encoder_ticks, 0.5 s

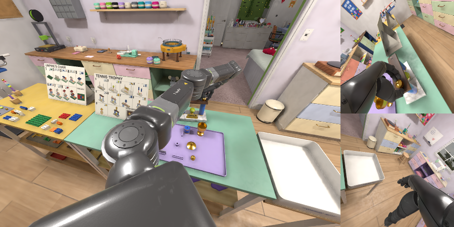R joints 97 50 -63 113 -106 100 -123, 457 -210 381, 0 0 -100, 100 0 0, 96, tips 15 -12 123, 21 106 124, 4 106 125, -13 107 122, -28 104 102. L joints 88 40 -94 30 69 -113 136, 488 560 166, 0 0 -100, 87 -50 0, 28, tips 15 -25 125, 24 -68 125, 6 -68 126, -10 -40 66, -22 -39 59. Torso joints 336. Base. Head 66 42. Camera 34 77 613, 29 67 -68, 91 -41 -1
3155,2622,1337,3335,837,3185,644,96,15,-12,123,21,106,124,4,106,125,-13,107,122,-28,104,102,3054,2508,980,2393,2829,759,3591,28,15,-25,125,24,-68,125,6,-68,126,-10,-40,66,-22,-39,59,336,0,0,2048,2796,2529

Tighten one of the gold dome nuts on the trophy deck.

3156,2621,1337,3334,837,3186,644,96,15,-12,123,21,106,124,4,106,125,-13,107,122,-28,104,102,3065,2574,966,2546,2813,779,3560,17,15,-30,124,24,-63,126,6,-64,125,-10,-40,66,-21,-40,59,335,0,0,2048,2795,2529
